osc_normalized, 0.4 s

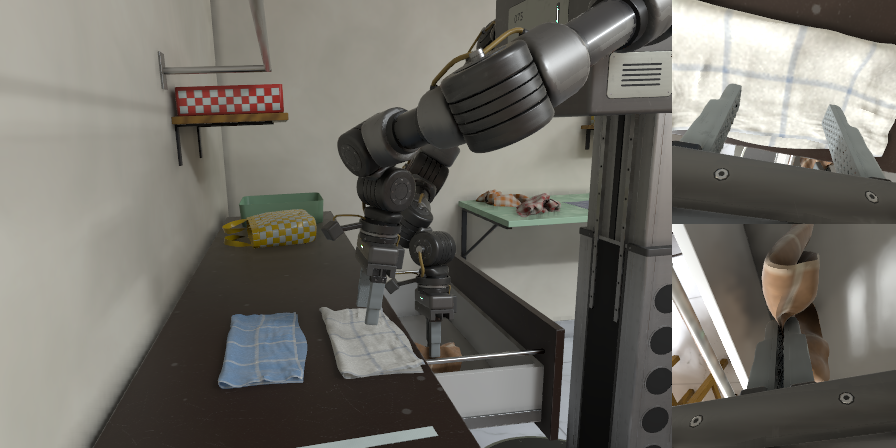R 350 50 706, 5 19 -98, 0 -98 -19, 3. L 506 165 856, 17 0 -99, 0 -100 0, 70. Base. Camera 641 912 1162, -11 -97 -20, -99 12 -4

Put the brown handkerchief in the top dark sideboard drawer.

[0.001, -0.181, -0.138, 0.364, 0.005, 0.000, 0.93, 0.000, 0.000, 0.000, 0.000, 0.000, 0.000, -0.27, 0.000, 0.000, 0.000]
